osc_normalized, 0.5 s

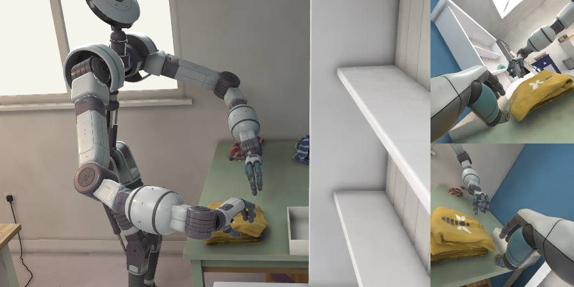R 671 -494 898, 23 48 -85, 38 75 53, 45, tips 21 26 153, 30 91 155, 6 90 155. L 659 -182 881, 21 -66 -72, -24 68 -69, 41, tips 22 -27 153, 30 -88 155, 6 -89 154. Base. Camera 970 -1756 1685, -27 90 -35, 96 26 -7

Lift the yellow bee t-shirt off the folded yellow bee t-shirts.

[0.105, 0.027, -0.317, 0.204, -0.100, 0.265, 0.25, 0.000, 0.000, 0.000, 0.000, 0.000, 0.000, 0.000, 0.000, 0.000, 0.000, 0.000, 0.000, 0.000, 0.000, 0.000, 0.31, 0.000, 0.000, 0.000, 0.000, 0.000, 0.000, 0.000, 0.000, 0.000, 0.000, 0.000, 0.000]
